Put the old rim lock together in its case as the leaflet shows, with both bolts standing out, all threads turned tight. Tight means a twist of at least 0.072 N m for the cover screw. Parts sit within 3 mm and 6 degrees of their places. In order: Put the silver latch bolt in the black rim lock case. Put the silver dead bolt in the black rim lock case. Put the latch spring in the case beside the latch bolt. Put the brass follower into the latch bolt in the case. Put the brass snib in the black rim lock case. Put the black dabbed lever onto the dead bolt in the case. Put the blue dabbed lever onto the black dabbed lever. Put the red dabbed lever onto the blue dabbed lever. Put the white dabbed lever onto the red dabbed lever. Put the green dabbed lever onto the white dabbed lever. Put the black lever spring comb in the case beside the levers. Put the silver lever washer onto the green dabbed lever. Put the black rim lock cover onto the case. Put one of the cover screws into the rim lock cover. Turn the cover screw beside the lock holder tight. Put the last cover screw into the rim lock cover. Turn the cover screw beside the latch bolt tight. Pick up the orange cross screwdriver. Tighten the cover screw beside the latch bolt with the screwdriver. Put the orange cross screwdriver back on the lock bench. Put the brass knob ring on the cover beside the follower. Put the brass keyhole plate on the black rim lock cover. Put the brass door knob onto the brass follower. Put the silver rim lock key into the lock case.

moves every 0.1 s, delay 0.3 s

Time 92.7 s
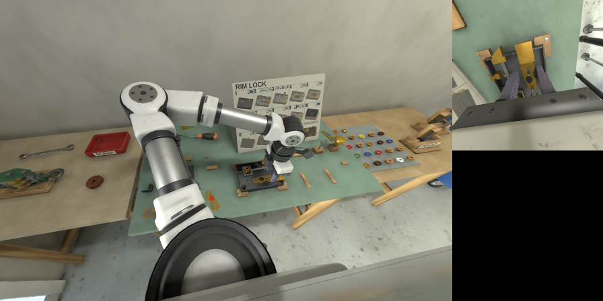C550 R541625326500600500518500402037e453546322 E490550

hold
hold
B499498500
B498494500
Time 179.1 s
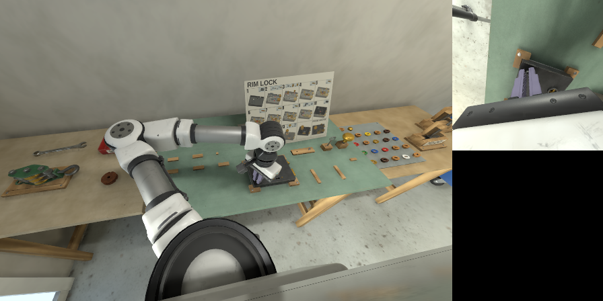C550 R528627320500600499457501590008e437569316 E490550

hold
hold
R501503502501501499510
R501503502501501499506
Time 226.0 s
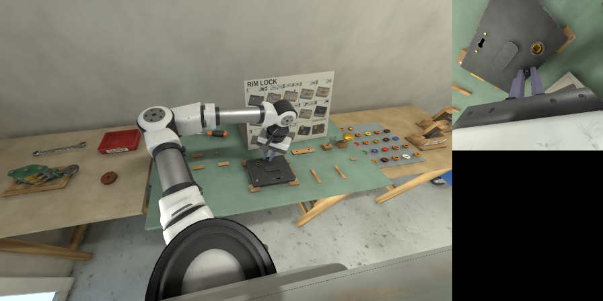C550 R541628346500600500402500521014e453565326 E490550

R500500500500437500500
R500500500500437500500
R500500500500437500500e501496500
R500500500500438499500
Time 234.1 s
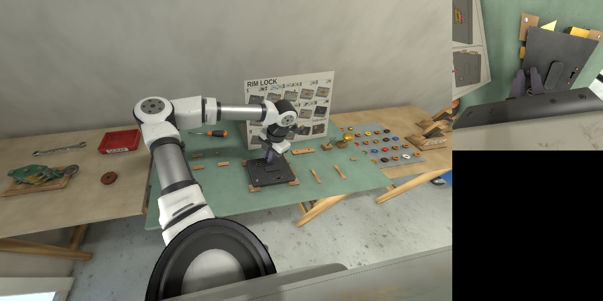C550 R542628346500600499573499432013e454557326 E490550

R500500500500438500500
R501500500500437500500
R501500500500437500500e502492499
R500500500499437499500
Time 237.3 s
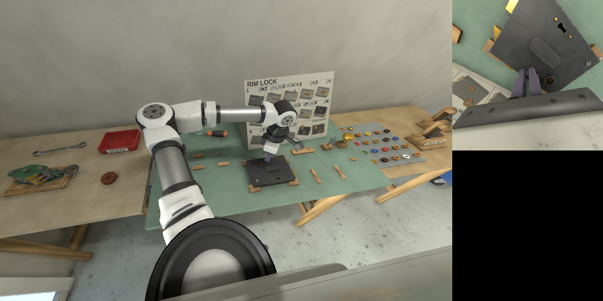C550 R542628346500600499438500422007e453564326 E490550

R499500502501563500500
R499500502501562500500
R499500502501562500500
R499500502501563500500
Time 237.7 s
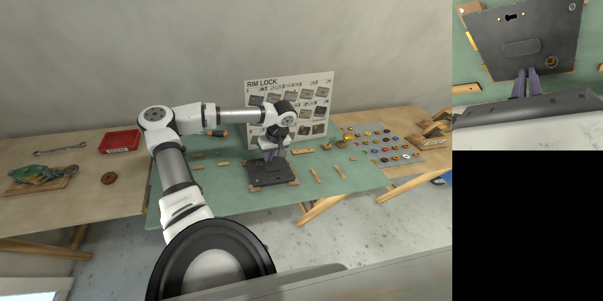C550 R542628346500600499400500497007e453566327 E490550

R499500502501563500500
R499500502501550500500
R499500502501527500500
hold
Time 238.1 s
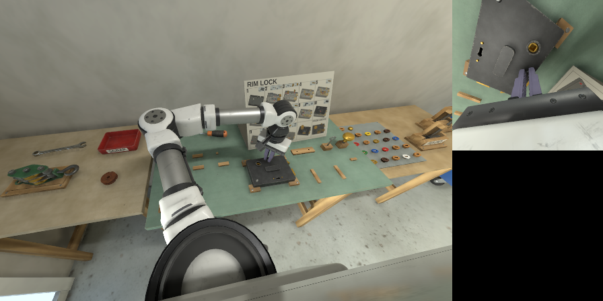C550 R542628346501600499441501581007e453567327 E490550

hold
hold
R499499502501499500510
R499499502501499500506
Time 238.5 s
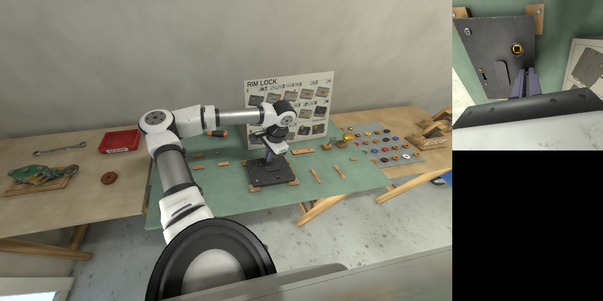C550 R542628346501600499462501593007e453568327 E490550

hold
hold
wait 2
R500501500500487500500
R500501500500465500500e500500500
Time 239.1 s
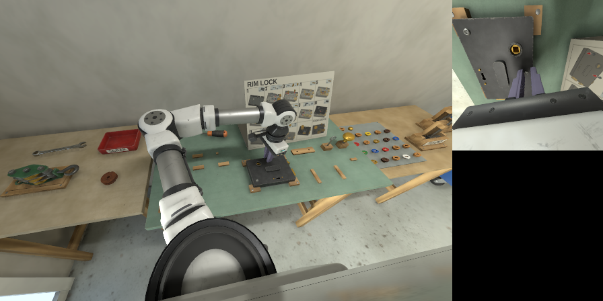C550 R541628346501600500462501592014e453568326 E490550

R500500500500446500500
R500500500500439500500
R500500500499437500500
R500500499499437500500
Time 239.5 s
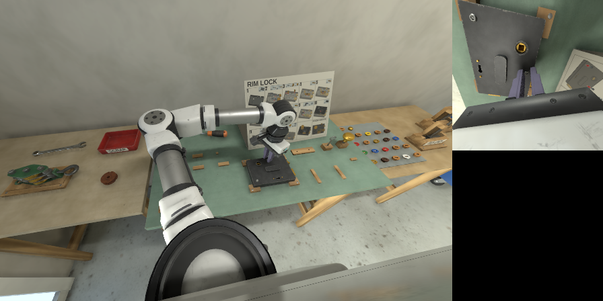C550 R541628346501600500428500570014e453567326 E490550

R500500499499437500500e500497500
R500500500500437500500
R500500500500437500500
R500500500500437500500
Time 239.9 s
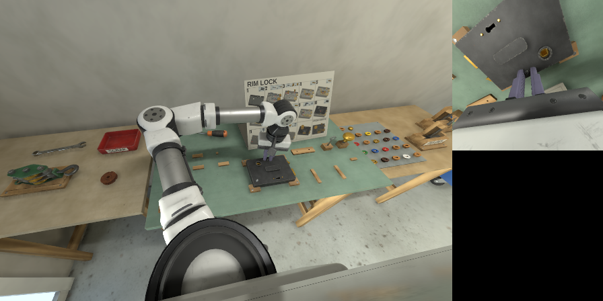C550 R541628346500600500400500490013e453565326 E490550

R500500500500437499500
R500500500500437499500
R500500500499438500500
R501500500499438500500e501496500
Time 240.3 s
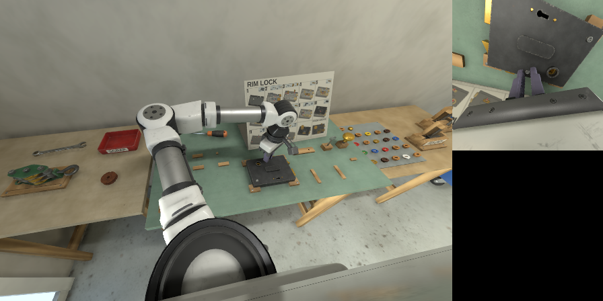C550 R541628346500600500443500418013e454563326 E490550

R501500500500437500500
R500500500500437500500
R500499500500437500500
R500500500500437499500
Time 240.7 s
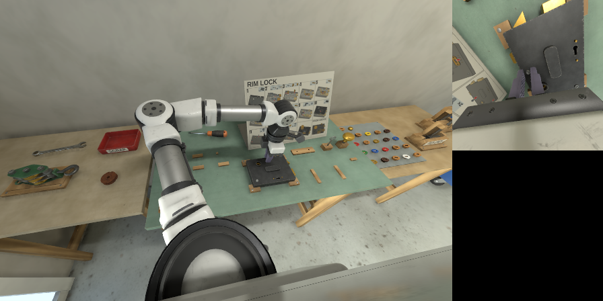C550 R542628346500600499526499403013e454560326 E490550

R500500500500437499500
R500500500499437500500
R500500500499437500500
R500500500500437500500e501492499
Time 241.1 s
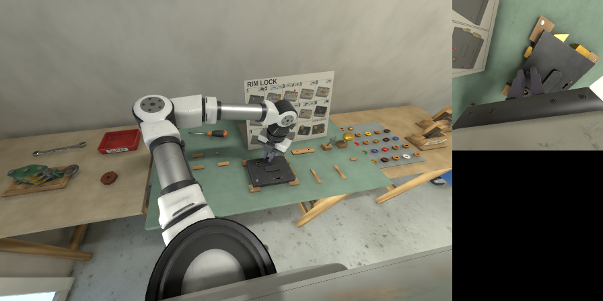C550 R542628346500600499591499458013e454556325 E490550

R500500500500438500500
R500500500500438500500
R500500500500437500500
R501500500500437500500
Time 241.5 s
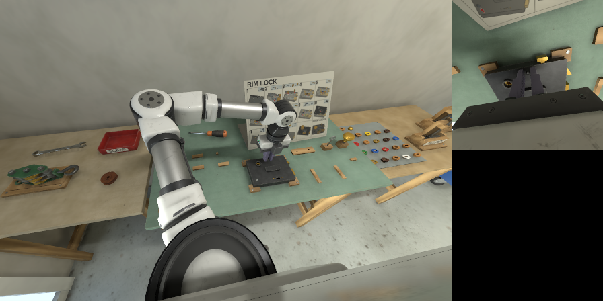C550 R542628346500600499586500551013e455553325 E490550

R500500499499450500487
R500500500499473500500
R500500500500492500500
hold
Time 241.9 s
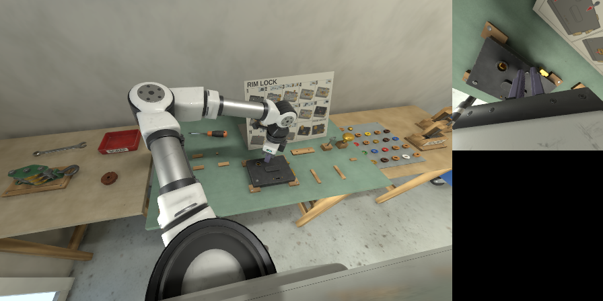C550 R541628346500600499527500596013e456548324 E490550

hold
hold
R500500501500513499500
R500500501500536499500
R500500501501555500500
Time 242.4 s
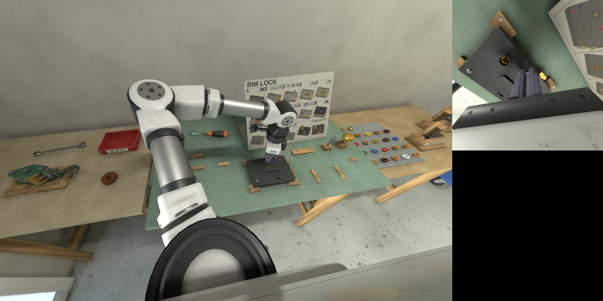C550 R541628346500600499524501597008e457547324 E490550

R500500501501563500500
R500500501501563500500
R500500501500563500500
R500500501501563500500e497514502
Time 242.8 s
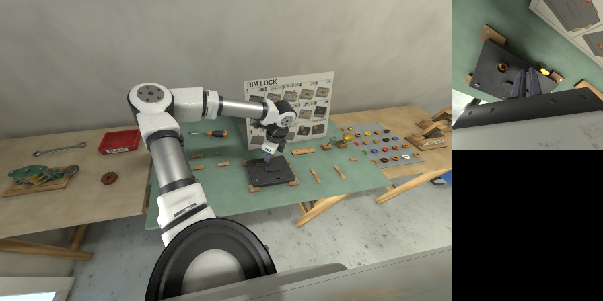C550 R541628346500600499577500563008e455551325 E490550

R500500501501563500500
R500500501501562500500
R499500501500562500500
R499500501500563500500
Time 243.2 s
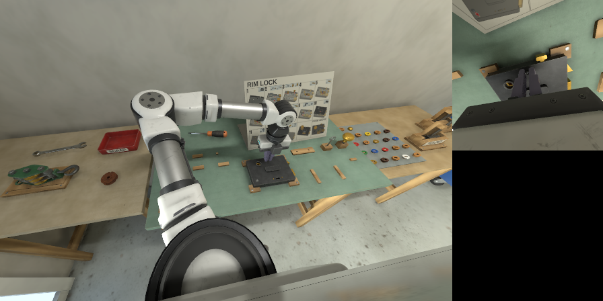C550 R542628346500600499600500492008e454556325 E490550

R499500501501563500500
R499500501501563500500
R499500501501562500500
R499500501501562501500
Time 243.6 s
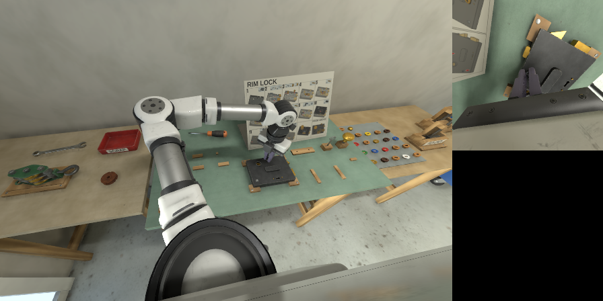C550 R542628346500600499550499413008e454559326 E490550

R499500501501563501500
R499500501501563501500
R499500502500563500500e497509500
R499500502500563500500
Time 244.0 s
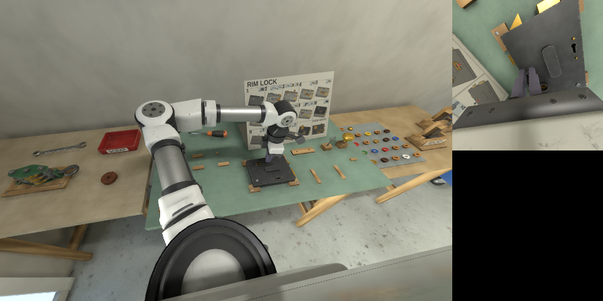C550 R542628346500600499466499406008e454562326 E490550

R499500502501563500500
R499500502502562500500
R499500502501562500500
R499500502501563500500
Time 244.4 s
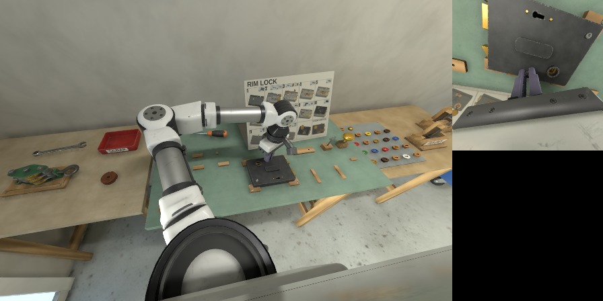C550 R542628345500600499410500456008e453565327 E490550

R499500502501563500500
R499500502502563500500
R499500502501562501500
R499500501501550501500
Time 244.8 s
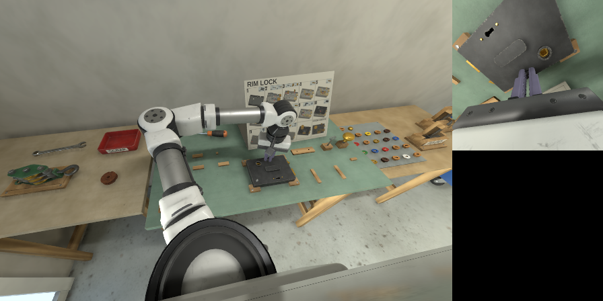C550 R542628346501600499413501549008e453567327 E490550

R499500501501527501500
hold
R498500501500501500500
hold
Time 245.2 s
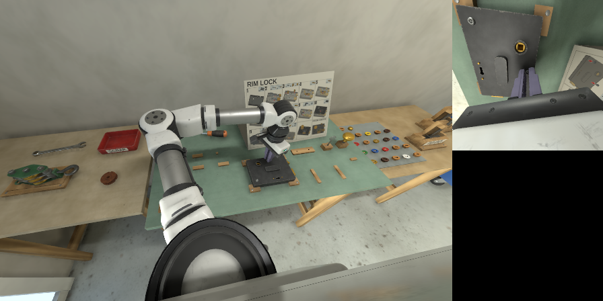C550 R542628346500600499460501592008e453568327 E490550

hold
R498500501500499501510
R498500501500499501507
hold
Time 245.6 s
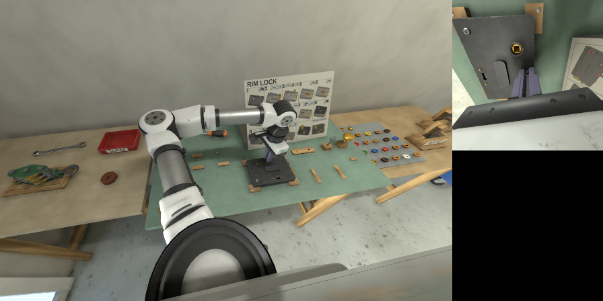C550 R542628346501600499463501593008e453568327 E490550

hold
hold
R501500500
hold
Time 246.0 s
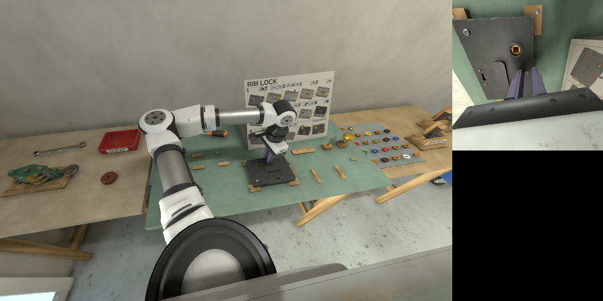C550 R541628346500600499463501593018e453568327 E490550

hold
hold
hold
hold
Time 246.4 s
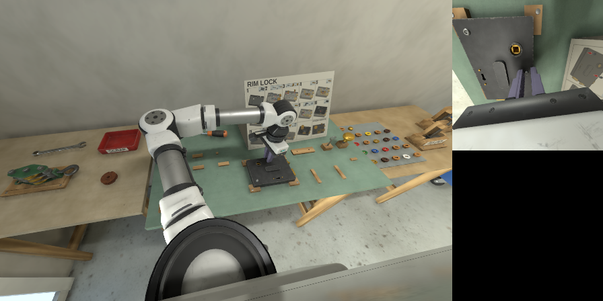C550 R542628346500600499462501593015e453568327 E490550

R500493500
R500485500
R500478500
R500476500
R500480499
R500486500
R499493500
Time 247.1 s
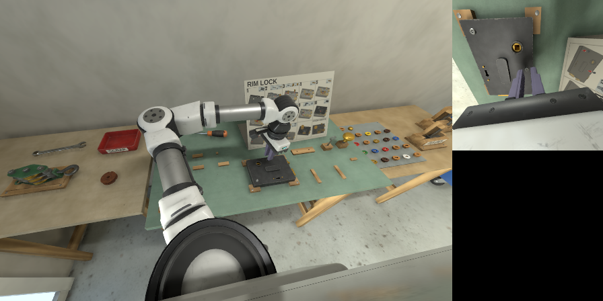C550 R542622346500600500462500593015e453564326 E490550

R500497500
hold
hold
hold
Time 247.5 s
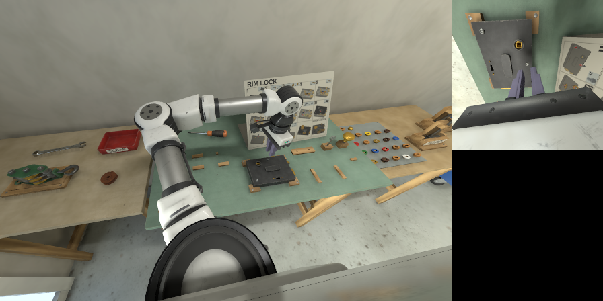C550 R542617346500600499462501593015e453562326 E490550

B499498500
B497492500
B494484500
B491475501
B488468501
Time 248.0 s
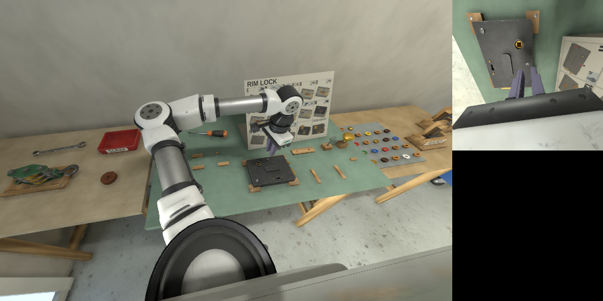C550 R542617346500600499462501593015e453562326 E490550

B486463501
B484460501
B484459501
B485460501
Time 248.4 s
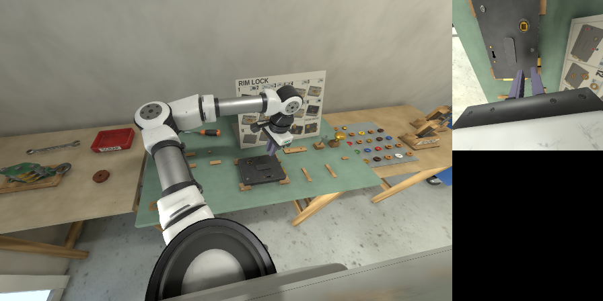C550 R542617346500600499462501593015e454562326 E490550

B487464501
B489470501
B491477500
R499500500 B494486500
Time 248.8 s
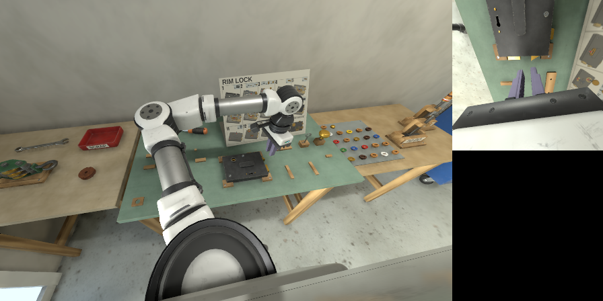C550 R542617346500600499462501593015e452562326 E490550

hold
hold
R499498500 B500500500
R499487500500499500500
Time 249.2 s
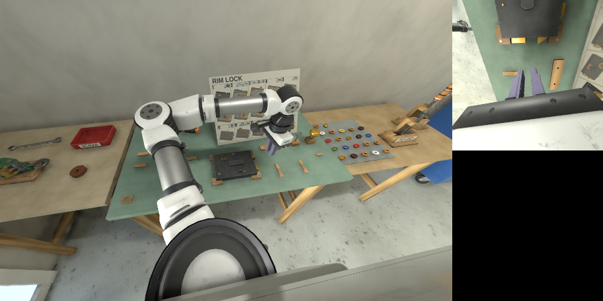C550 R541617346500600500462500593015e453562326 E490550

R498474501500498500500
R491458503500492500500
R483449506500486500533
R473451510500476500500
